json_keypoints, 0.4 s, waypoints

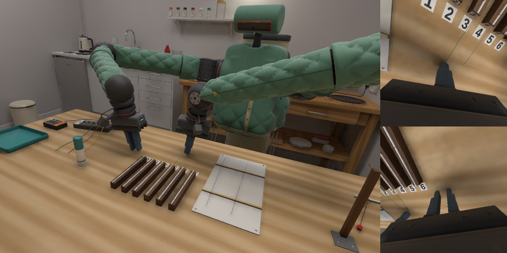R 690 -202 26, -13 16 -98, 14 -98 -17, 16. L 585 -50 19, 1 -17 -99, 35 -92 16, 0. Camera 1138 262 382, -80 -45 -39, -51 86 7
{"right": {"points": [705.3, -220.5, 143.5, 687.6, -184.1, 29.1, 692.6, -219.3, 22.8]}, "left": {"points": [583.7, -30.6, 137.1, 588.4, -59.6, 20.3, 581.5, -41.2, 17.1]}}

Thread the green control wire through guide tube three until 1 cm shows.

{"right": {"points": [705.0, -220.7, 143.7, 687.4, -184.4, 29.3, 692.3, -219.5, 23.1]}, "left": {"points": [596.3, -31.5, 137.5, 598.7, -60.2, 20.5, 591.6, -41.6, 17.6]}}
